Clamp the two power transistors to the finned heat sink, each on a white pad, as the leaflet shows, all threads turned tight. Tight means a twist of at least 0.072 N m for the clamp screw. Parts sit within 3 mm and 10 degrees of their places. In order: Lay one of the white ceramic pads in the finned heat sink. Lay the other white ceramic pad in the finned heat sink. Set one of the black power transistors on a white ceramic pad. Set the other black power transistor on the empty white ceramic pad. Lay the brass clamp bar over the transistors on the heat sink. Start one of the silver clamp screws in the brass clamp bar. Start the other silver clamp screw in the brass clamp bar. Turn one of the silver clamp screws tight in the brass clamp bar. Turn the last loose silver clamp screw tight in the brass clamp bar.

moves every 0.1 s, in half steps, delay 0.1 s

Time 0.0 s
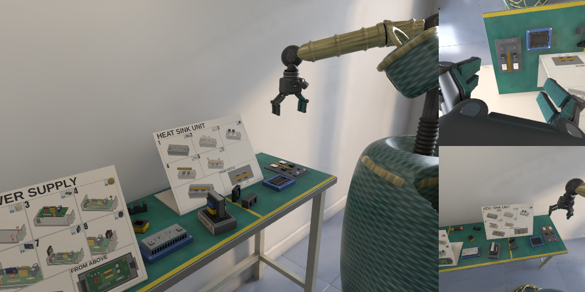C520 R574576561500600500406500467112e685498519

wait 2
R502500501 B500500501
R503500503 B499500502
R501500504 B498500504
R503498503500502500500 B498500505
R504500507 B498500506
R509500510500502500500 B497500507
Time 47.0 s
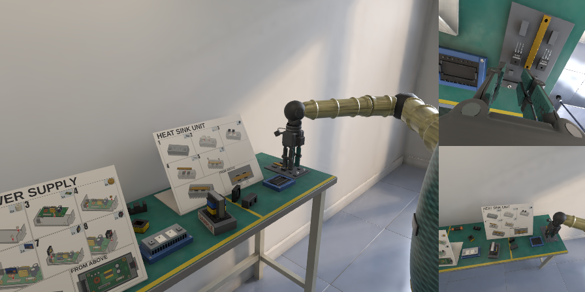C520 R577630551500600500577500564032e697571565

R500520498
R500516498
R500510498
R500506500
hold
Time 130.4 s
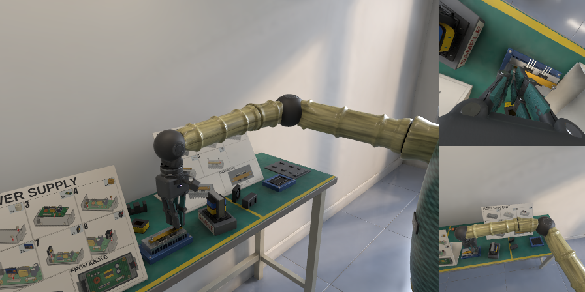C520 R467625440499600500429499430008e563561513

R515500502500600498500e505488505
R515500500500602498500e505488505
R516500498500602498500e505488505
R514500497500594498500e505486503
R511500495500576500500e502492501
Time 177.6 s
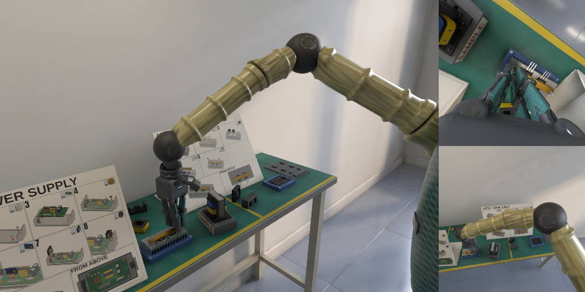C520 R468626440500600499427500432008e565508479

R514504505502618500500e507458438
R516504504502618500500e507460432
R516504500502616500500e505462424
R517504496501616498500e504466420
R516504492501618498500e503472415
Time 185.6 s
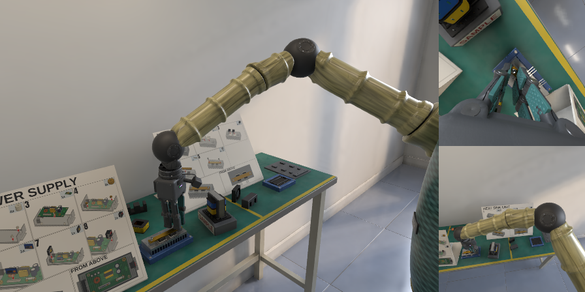C520 R467626438500600500479500402015e564516487

R505500486500388500500e495536528
R507500488500390500500e497534528
R507500488500390500500e497532528
R510500491500390500500e499532527
R513500493500390500500e501532529
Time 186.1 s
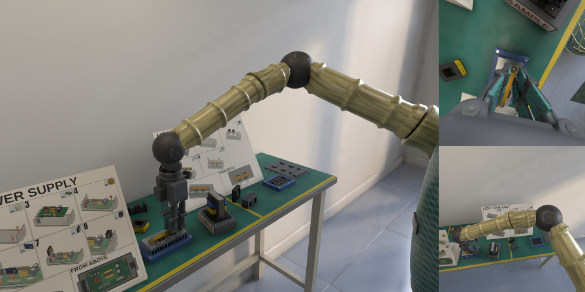C520 R468626434500600500582500442015e563527497

R514500497500390500500e503530528
R514500498501390498500e502528524
R515500500501392498500e505528526
R514502505500394500500e505528528
R512502507500394500500e507528527
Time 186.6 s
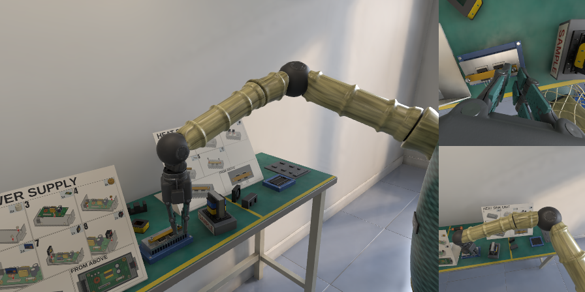C520 R471626433501600501595499531015e563533503

R510500508500394498500e506528525
R507500511500402498500e506526523
R504500509500420500500e504520517
R504502507500442500500
R500500502500470500500
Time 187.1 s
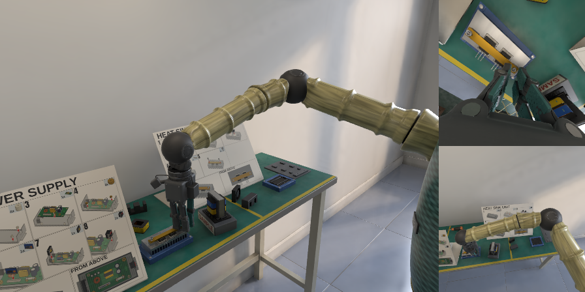C520 R474626436500600500534500594015e565540509

hold
hold
hold
R500500500500500500500
R500500500500500500485
R500500498500516500500
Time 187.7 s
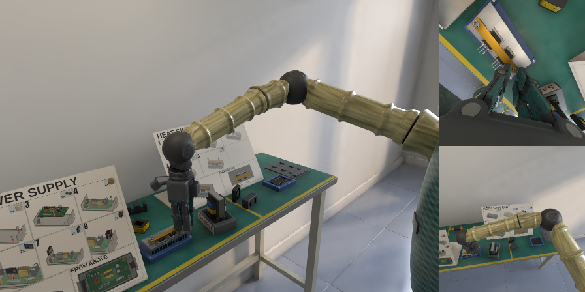C520 R474626436500600500521500598015e565541510

R499500494500540500500
R498500492500568500500e497486488
R495500489500590500500e496484484
R491502490500602500500e495478479
R490502492500608500500e494474475
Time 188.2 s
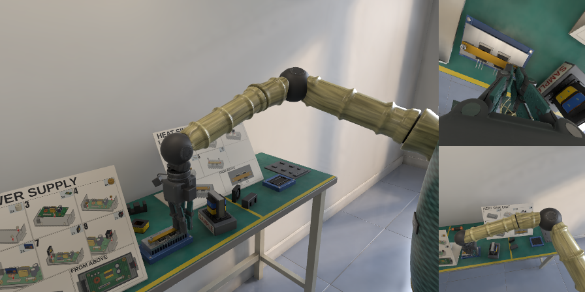C520 R473626434500600500576500564008e564536506

R486504495500610502500e494474475
R487504499500608500500e494476475
R488504501500610500500e495474472
R488506503500610500500e495474472
R489506505500610500500e497472474
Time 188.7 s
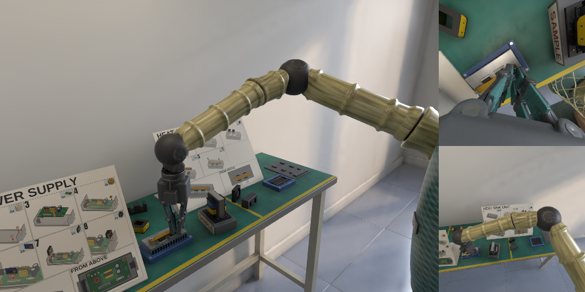C520 R469626433500600500597500478008e563531500

R492504508500608500500e497472474
R494504510500610500500e499470473
R495504512502612500500e501468471
R497504511502612500500e500466469
R499504513500614500500e502464468
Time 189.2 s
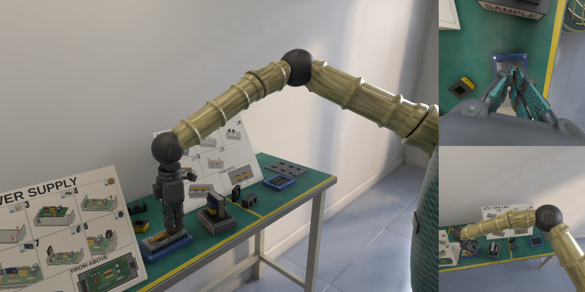C520 R467626437500600500520500402008e563521492

R502504514502616500500e505460464
R505504513502614500500e505460462
R507504513502614501500e506458459
R509504510502614500500e507456455
R513504509502614500500e506456449
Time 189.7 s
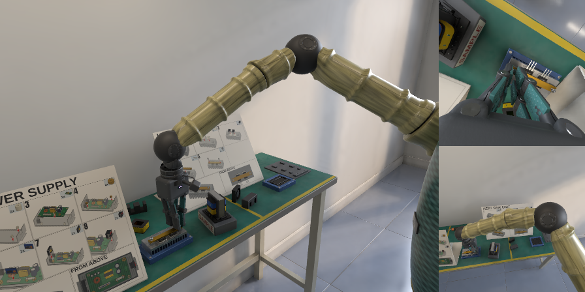C520 R468626440500600499431499428008e564512484

R514504507502614500500e506456443
R516504504502614500500e506458436
R516504500501614498500e505462431
R517504496501614498500e503464425
R516504492501614498500e504468420
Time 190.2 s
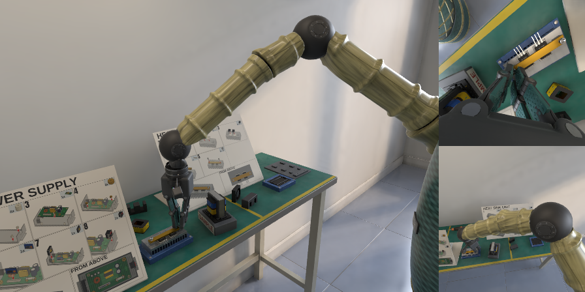C520 R471626441500600499404500527008e566501469

R514504490502608500500e502474421
R512504491500588498500e502482434
R508504492500562498500e500490451
R505504495500532498500
hold
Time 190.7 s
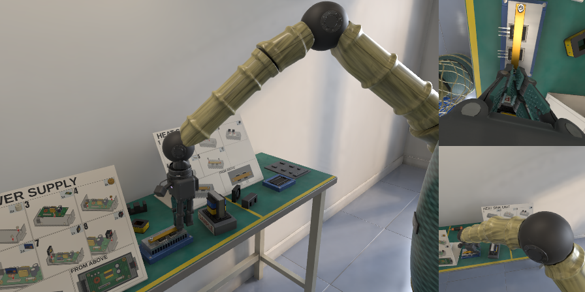C520 R473626439500600500452500588008e568494452

hold
R504502499500498500510
R504500499500494500507
R500498500500474498500
R497500503501448498500
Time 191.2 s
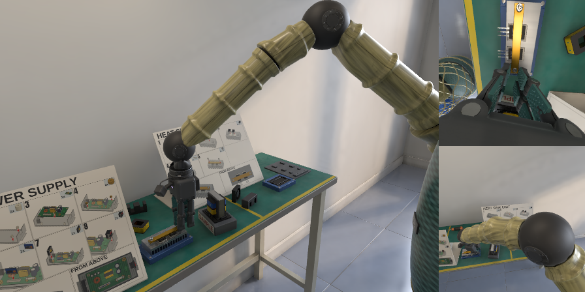C520 R474626439500600500450500587018e568493451

R494500508501420498500e496518559
R490498509500396500500e496526580
R485498506498384500500e494534582
R486500503500384498500e493538576
R485500500500386498500e491542568
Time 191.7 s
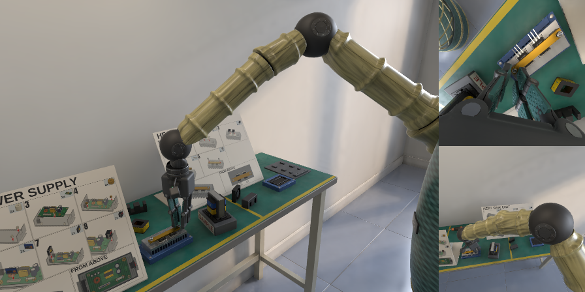C520 R471626441500600500402500518015e567499467

R485498498500384500500e491542562
R486500495500384500500e492544556
R490500492500386500500e492544550
R491502488500384500500e492544543
R492500485500384500500e491544539
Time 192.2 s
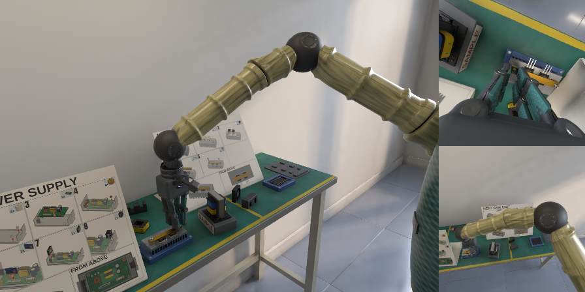C520 R467626440500600501438501421015e564511483

R497500486500388500500e492542535
R498500486500388498500e493540531
R502500485500388498500e495536528
R505500486500390500500e497534528
R507502488500390500500e499534527
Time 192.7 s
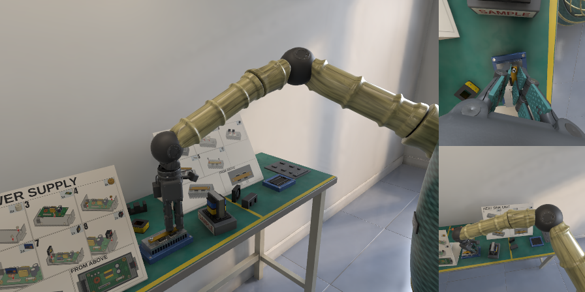C520 R467626436500600500539500408015e563521492

R510500489500390500500e501530527
R512500491500390500500e501530527
R513500493500390500500e503530528
R514502498500390498500e503530528
R515500500500390498500e503528526
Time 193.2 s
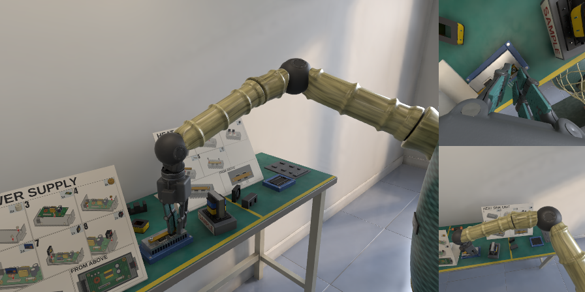C520 R470626434500600500599500486015e563530500

R513500503500390500500e505528528
R512500505500392500500e507528527
R512502507500396500500e504528524
R511502510500396498500e506526523
R506500509500400500500e505524519
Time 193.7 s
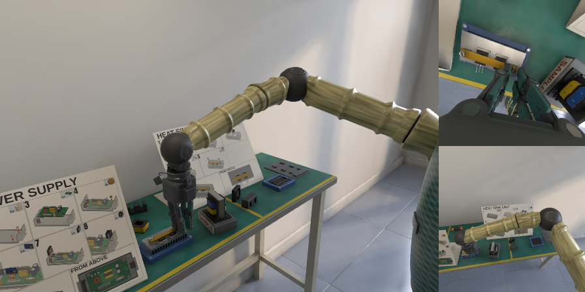C520 R473626435500600500556500583015e565539508

R504502509500416500500e504522517
R501500506500444500485e502512510
R500500500500494500500
R500500494500540500500e496492491
R498500490500576500500
